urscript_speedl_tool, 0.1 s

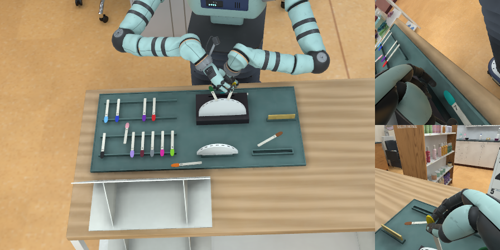R 77 1398 1140, 69 72 10, 12 2 -99, 0, tips 14 35 103, 18 47 102, 3 46 102. L 61 1557 1260, 24 97 -2, 97 -24 -6, 42, tips 13 -2 99, 12 -77 100, 5 -37 62. Base. Camera 1605, -5 82 57, 100 6 0

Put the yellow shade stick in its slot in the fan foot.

speedl(in_tool([-0.034, 0.002, 0.011, 0.00, 0.00, 0.00]), a=5) # right
rq_move(255) # right
set_thumb([0.000, 0.000, 0.000]) # right
set_index([0.000, 0.000, 0.000]) # right
set_middle([0.000, 0.000, 0.000]) # right
speedl(in_tool([0.000, 0.000, 0.000, 0.00, 0.00, 0.00]), a=5) # left
rq_move(122) # left
set_thumb([0.000, 0.000, 0.000]) # left
set_index([0.000, 0.000, 0.000]) # left
set_middle([0.000, 0.000, 0.000]) # left
set_base([0.000, 0.000, 0.00])
